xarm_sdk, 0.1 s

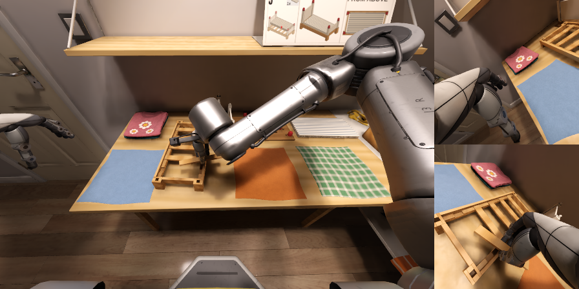R 471 59 870, -13 -3 -99, 95 29 -13, 17, tips 16 33 134, 25 67 135, 6 67 135, -11 66 131. L 432 496 960, 0 0 -100, -100 0 0, 104, tips 9 10 133, 25 -112 135, 6 -113 135, -11 -113 131. Base. Head 0 45. Camera 135 3 1276, 70 0 -71, 0 -100 0
right.set_servo_cartesian([470.9, 58.7, 870.4, -172.4, -0.4, 107.2])
right.set_gripper_position(141)
right.move_thumb(15.8, 33.5, 134.0)
right.move_index(25.1, 66.9, 135.3)
right.move_middle(6.1, 66.8, 135.4)
right.move_ring(-10.9, 65.9, 130.9)
left.set_servo_cartesian([431.7, 495.9, 959.7, 179.8, 0.0, -90.0])
left.set_gripper_position(850)
left.move_thumb(8.8, 9.9, 133.1)
left.move_index(24.9, -112.5, 134.8)
left.move_middle(6.4, -112.6, 135.3)
left.move_ring(-11.4, -113.3, 131.3)
base.move(0.0, 0.0, 0.0)
head.move(0.1, 45.0)

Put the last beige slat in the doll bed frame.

right.set_servo_cartesian([459.6, 88.0, 869.6, -171.8, -0.4, 99.7])
right.set_gripper_position(18)
right.move_thumb(14.8, 50.5, 129.1)
right.move_index(23.8, 57.3, 132.4)
right.move_middle(5.8, 62.3, 133.3)
right.move_ring(-10.8, 63.3, 129.9)
left.set_servo_cartesian([431.5, 495.9, 959.8, 179.9, 0.0, -90.0])
